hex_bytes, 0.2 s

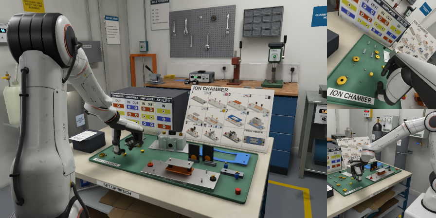R -173 453 923, 0 100 0, 65 0 76, 10, tips 25 44 155, 25 89 156, 8 61 105, -14 57 94, -30 55 85. Base. Camera 491, -1 27 96, 100 3 0

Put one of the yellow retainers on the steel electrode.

800800800800800800EDA800800800800800800800800800800800800800800800800800800
